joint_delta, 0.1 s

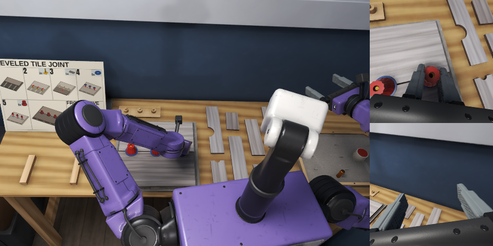R joints 147 122 77 144 61 76 -17, 416 -375 393, 94 16 -29, 22 -95 21, 94. L joints 130 27 36 130 34 38 87, 465 66 82, 52 -31 -80, -51 -86 -1, 27. Torso joints 732. Base. Camera -183 236 1048, 60 -16 -78, -19 -98 6

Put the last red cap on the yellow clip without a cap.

L482500501495478507507495
